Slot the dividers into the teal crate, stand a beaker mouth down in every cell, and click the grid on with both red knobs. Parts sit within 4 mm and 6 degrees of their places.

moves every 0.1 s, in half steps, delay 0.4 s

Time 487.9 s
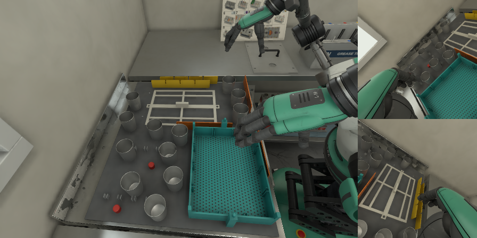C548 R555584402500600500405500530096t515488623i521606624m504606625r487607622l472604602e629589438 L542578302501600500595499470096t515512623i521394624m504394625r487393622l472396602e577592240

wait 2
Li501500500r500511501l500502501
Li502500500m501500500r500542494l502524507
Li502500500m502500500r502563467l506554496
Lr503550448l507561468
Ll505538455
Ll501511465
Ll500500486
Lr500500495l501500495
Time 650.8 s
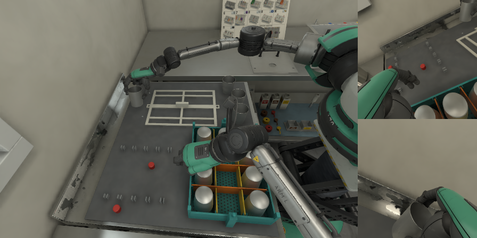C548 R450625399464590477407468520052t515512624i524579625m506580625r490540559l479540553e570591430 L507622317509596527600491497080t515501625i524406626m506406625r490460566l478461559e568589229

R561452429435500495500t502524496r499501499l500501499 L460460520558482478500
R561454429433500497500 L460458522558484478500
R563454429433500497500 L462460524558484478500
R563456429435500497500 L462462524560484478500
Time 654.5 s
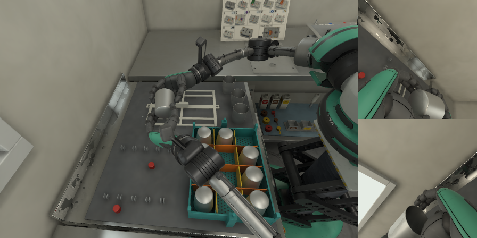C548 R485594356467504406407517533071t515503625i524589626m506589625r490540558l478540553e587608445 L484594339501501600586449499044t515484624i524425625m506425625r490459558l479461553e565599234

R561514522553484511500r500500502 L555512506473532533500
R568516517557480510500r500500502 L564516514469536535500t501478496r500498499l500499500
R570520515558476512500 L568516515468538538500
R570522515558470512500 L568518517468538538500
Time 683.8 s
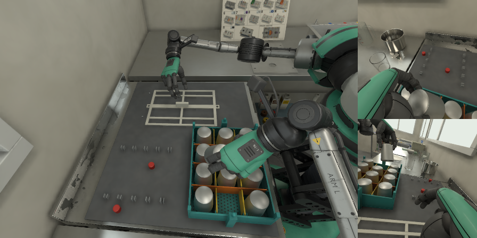C548 R498625398526590464462475411074t515502625i524591625m507591626r490540566l479539559e573602431 L523607309486590540581488557044t515484624i524425625m506426625r490457556l478458551e570596228

R503538514520484520500 L513522469475496491500e510456495
R503528508511492511500 L506520481485498495500e504480500
R500514502505496506500 L503512494494500497500
Lt502477495
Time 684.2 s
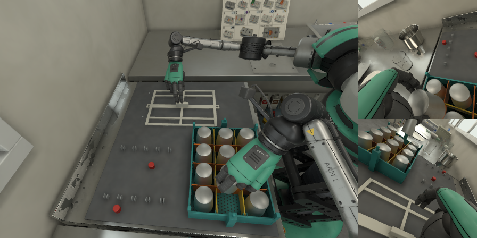C548 R497634404508599492484493401074t515502625i524591625m507591626r490540566l479539559e575601435 L528611297497599510578496562044t514484624i524426625m507425626r490457556l478458551e569586228

R500498500500500500500
hold
hold
R502504500t500504500i500495500m500495500 L498508500498500500500
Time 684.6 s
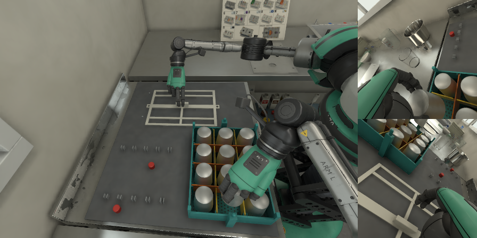C548 R497639406500600500491500400074t515502625i524591625m507591626r490540566l479539559e577603437 L529615293501600500577499563044t514484624i524426625m507425626r490457556l478458551e570580228

R502510500t500510500i500489500m500489500 L498520500496500500500e500494500
R502518502502502498500t500510500i500489500m500488500 L498534500496500500500e500494502
R502520500t500510500i500489500m500488500 L498542500t503478495e502490502
R502522500t500509500i500488500m500488500 L500550500498500500500e502492500
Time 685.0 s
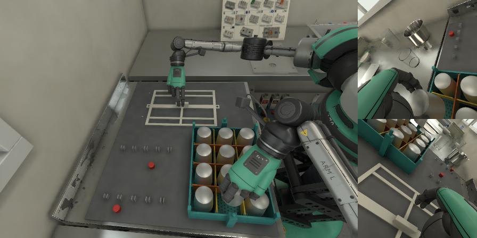C548 R497639405500600500491500400074t515502625i524591625m507591626r490540566l479539559e577603437 L529615293501600500577499563044t515484624i524425625m507425626r490457556l478458551e570580228

R500522500t500509500i500488500m500487500 L500550500
R500516502t500509500i500494500m500494500 L500546500
R502516500t500510500i500495500m500495500 L502546500
R500512500t500505499i500496499m500496499 L502538500
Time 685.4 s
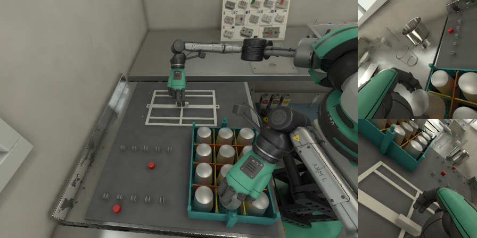C548 R498643405501600500490501401048t515514625i524577626m507577626r490540566l479539559e578604437 L529622293501600498577501563044t516484624i524425625m507425626r490457556l478458551e570579228

R500510500t500501500i500497500m500498500 L502528500
R500508500t500502499m500499499 L500518500
R500506500t501510498i499496499m500496499r500500498l500500499 L500512500
Rt500502500i500500499m500501500r499500500l500499500
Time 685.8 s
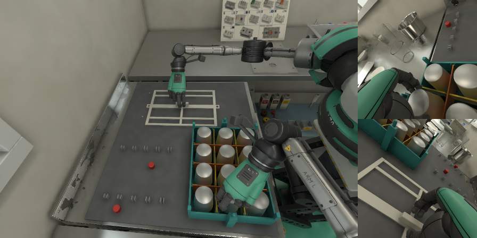C548 R498646406501600500490501401027t515525625i524567626m507567626r490540566l479539559e578606437 L529632293501600497577501563044t516484624i524425625m507426626r490457556l478458551e570581228

Rt500503500i500499500m500499500l501500500
Rt499497501i501502501m500502501r500500501l500500501
hold
Ri500501500
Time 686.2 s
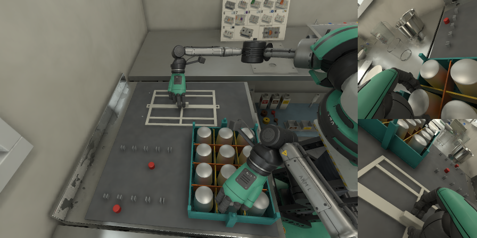C548 R497648406501600500490501401020t515529624i523564625m507564625r490540566l479539559e578607437 L529635293501600497577501563044t516484624i524425625m507426626r490457556l478458551e570583228

Rt500505500i500495500m500495500 Lt500488498i499505499m500506498
R500502500 L500500500t500499500i500501500m500501500
Rt500505500i500495500m500494500 Lt500501500i500499500m500499500
R502504500t500504500i500495500m500495500 Lt500501500i500498500m500498500
Rt500504500m500499500 L500500500t500501500i500498500m500498500
R502504502t501506498i499497499m499497498l501500499 Lt500502500i500497500m500497500
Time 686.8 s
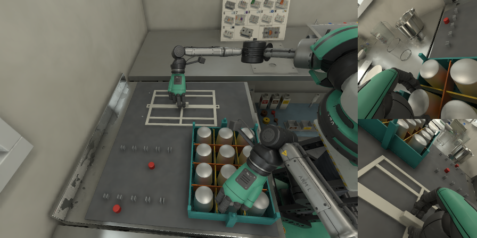C548 R497648406501600500490501401016t515531624i524562626m507562626r490540566l478539560e578607437 L529636293501600497577501563044t516485624i524425625m507425626r490457556l478458551e570583228

R500504502t502513495i498494497m499494496r500500497l501500497 Lt500507500i500492500m500491500r500502504l501502502
R500506500t502518493i498492496m499491495 Lt499507500i500490500m500490499l500501503
R500498500i498491496r500500497l501500497 L502494500r500502507l501502505
R500484500t502518494m500491497r500500497l501500497 L502484500i499497500r500500504l500501504
